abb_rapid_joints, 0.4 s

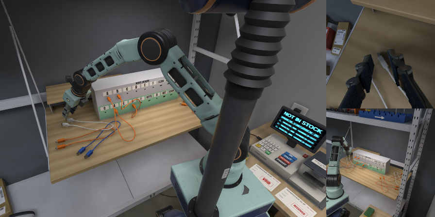R joints -45 41 2 82 -1 21 1, 546 532 60, 41 43 -81, 72 -70 -1, 30. Torso joints 325. Camera -280 349 583, 78 -29 -56, -33 -94 4
MoveAbsJ [-44.8,41.3,1.5,81.7,-1.4,20.6,0.9], vmax, fine, tool0;
g_MoveTo 30.0;
Set_torso [324.6];

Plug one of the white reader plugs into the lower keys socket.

MoveAbsJ [-48.5,42.6,-2.6,87.0,-1.8,10.8,5.4], vmax, fine, tool0;
